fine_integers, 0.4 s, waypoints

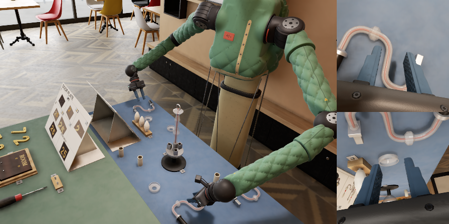R 337 -534 96, 20 60 -77, -94 33 0, 34. L 819 184 73, -7 -64 -77, -99 11 0, 34. Base. Camera 1525 493 1028, -69 -46 -55, -58 81 5
33673,-53445,9587,-14671,20639,5313,3400,81859,18371,7261,17041,-18986,6157,3371,0,0,0

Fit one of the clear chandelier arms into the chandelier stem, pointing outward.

33111,-52909,6770,-14312,20763,5225,3400,81834,18408,6689,17052,-19010,6159,3371,24,-37,-3
